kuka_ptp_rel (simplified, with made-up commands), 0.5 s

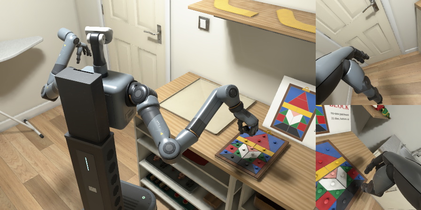R joints -47 45 67 126 39 -105 65, 142 -691 190, 0 1 -100, -11 -99 -1, 14, tips 16 25 123, 25 68 125, 6 44 74, -13 40 67. L joints 8 49 31 131 58 -108 16, 450 426 228, 0 0 -100, -100 0 0, 96, tips 17 13 122, 29 -106 123, 6 -107 125, -18 -107 121. Torso joints 575. Base. Camera -998 -796 1105, 74 36 -57, 42 -91 -3

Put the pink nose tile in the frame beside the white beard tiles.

R: PTP_REL {A1 -0.26, A2 -0.93, A3 0.59, A4 0.73, A5 0.03, A6 -0.12, A7 -0.51}
R: GRIP(14.0)
L: PTP_REL {A1 -0.03, A2 -0.02, A3 0.06, A4 0.02, A5 0.02, A6 -0.01, A7 -0.02}
